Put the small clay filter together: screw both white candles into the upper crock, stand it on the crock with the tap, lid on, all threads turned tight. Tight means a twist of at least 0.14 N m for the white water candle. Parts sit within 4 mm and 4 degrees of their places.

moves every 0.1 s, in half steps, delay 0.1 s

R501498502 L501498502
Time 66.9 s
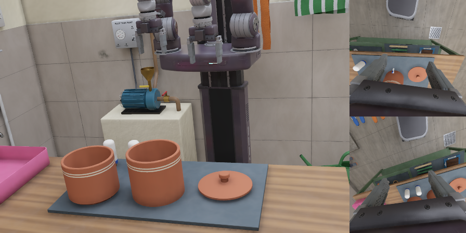C520 R466571636500600500591500459094e477479696 L516578597500600501591500458094e550483644

B503498501
B511495503
B521490506
B531484510
B540479513
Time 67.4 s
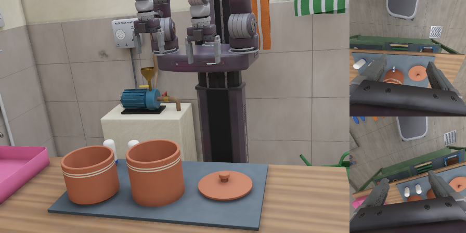C520 R463571632499600499592500460094e473479692 L514578593500600500591500459094e546483641

B547476514
B553474516
B557472517
B558472518
B557472518
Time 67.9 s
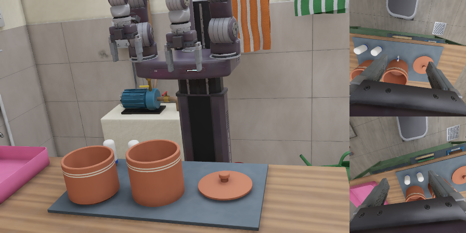C520 R441571607500600499594500465094e451479670 L494578572500600501593500465094e527483623

B555473517
B551475515
B544478513
B536481511
B527486509
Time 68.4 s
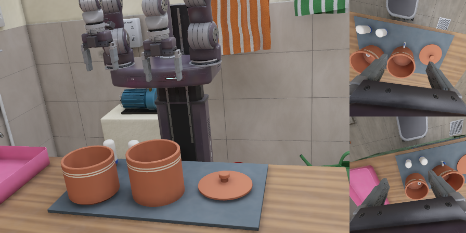C520 R423572582500600500596500471094e428479645 L478579549500600501595500470094e507483603

B517491505
hold
hold
hold
hold
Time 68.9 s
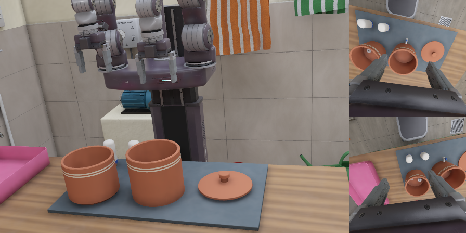C520 R420571577500600499596500472094e422479638 L475578546500600501596500471094e501483598

hold
hold
hold
hold
hold
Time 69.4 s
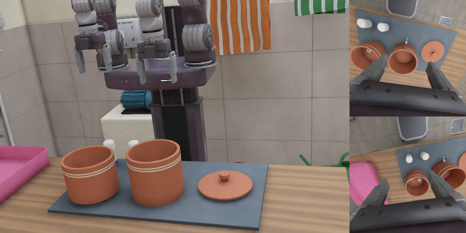C520 R419572576500600500596500472094e422479637 L475578545500600501596500471094e501483597

R501512502500486500476 L503498503
R500530500500472500500 L506498500
R501556496500456500500 L509500497
R502576493500442500500 L514500497
R501588496500436500500 L520498495
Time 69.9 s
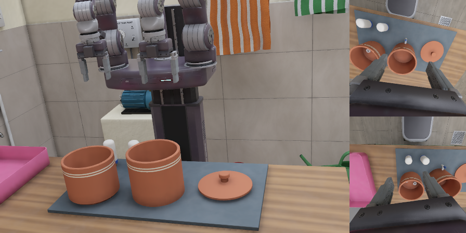C520 R419581576500600500600500498070e422480633 L476578545500600501596500471094e502483597

R501594496498434501500 L523498494
R501596496497434499500 L528498495
R502596495497434499500 L530498494498500501500
R500596494498434501500 L528498495
R500596494498436501500 L526498495
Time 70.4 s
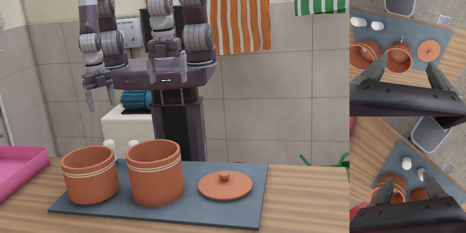C520 R420607574500600500582500557070e421489613 L483578542499600500596501471094e504483597

R501592496497436499500 L520500497
R501584496497436499500 L516500499
R499562498498448501500 L511498501
R500538500498464501500 L506496500
R501518502498482501500
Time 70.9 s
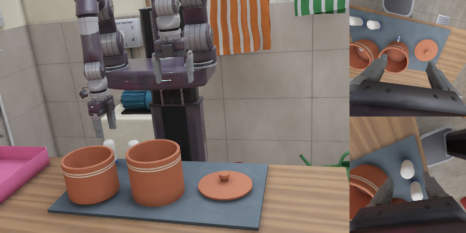C520 R420630572500600500538500592070e420505594 L488578541499600500596501471094e506483597

hold
hold
R500498500500500500500
hold
hold
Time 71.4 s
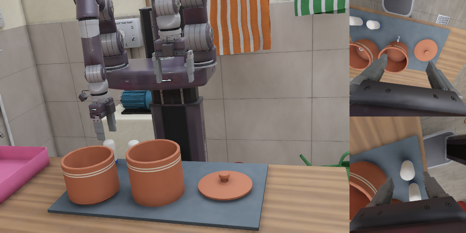C520 R420631572500600500536500593070e420506593 L488578541499600500596501471094e506483597

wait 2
R499498504 L501498504
L500498506
hold
R501498502
L501498502
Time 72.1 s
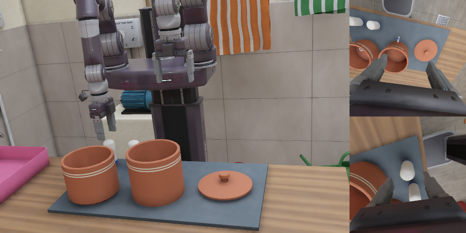C520 R420631573500600500536500593070e420506593 L488578542500600500596501471094e506483597

R501498502
R501504502
R501518502e499514479 Le500502500
R501530502
R501538502
R501532502
R501518502
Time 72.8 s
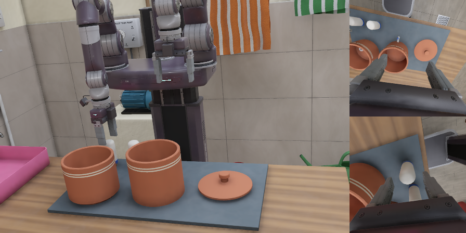C520 R420637573500600500536500593070e420511588 L488578541500600500596501471094e506483597

R499506503500500500460
R499500503500500500460
R501498502498500501460
R500498500498500501490
R500492500500500500490
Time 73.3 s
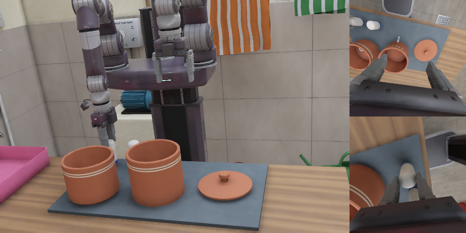C520 R420640573500600500536500593040e420513587 L488578542499600500596501471094e506483597

R501478502500500500490
R501456497
R501432489
R499416477500490500500
R500406464500470500500
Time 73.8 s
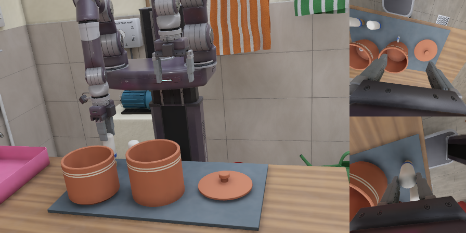C520 R420631571500600499536501593040e421506592 L488578541500600500596501471094e506483597

R500404451500448500500
R500408443499428498500
R498422431499416498500
R499444416498412501500
R500466401498412501500
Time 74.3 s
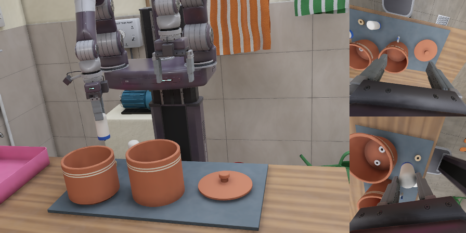C520 R420606557500600500484500599040e421494601 L488578542500600500596501471094e506483597

R500484394498414501500
R498494395496414499500
R499500399496414499500
R499504418496422499500
R499512448496438499500
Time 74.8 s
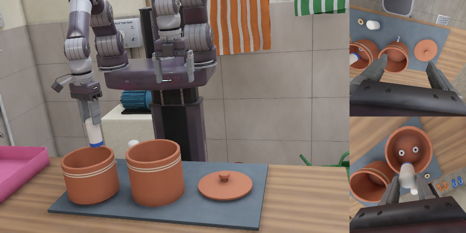C520 R419602529500600500416500554040e421506587 L488578541500600500596500471094e506483598

R500514475498460501500
R499506492498482501500
hold
hold
hold
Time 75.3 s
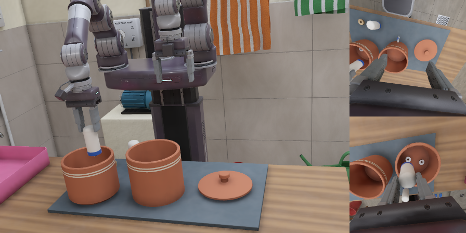C520 R419605521500600498403501524040e421512582 L488578542499600500596501471094e506483598

R499512503
R498530501502500499500
R496554501
R496576501503502501500
R496586501
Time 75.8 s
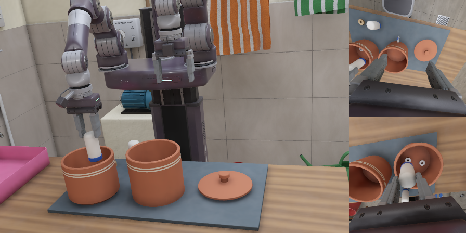C520 R419612521501600500403501524040e420516580 L488578542499600500596501471094e506483598

R499582503
R501562502
R501538502
R501516504
hold
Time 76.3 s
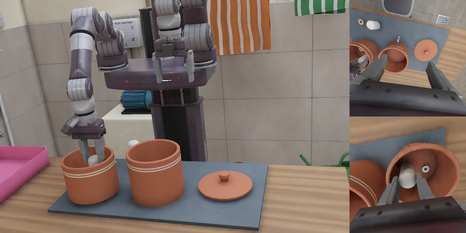C520 R418631521500600501403500525040e420528574 L488578541499600500596501471094e506483598

hold
hold
R499504503
R499510503
R501510502
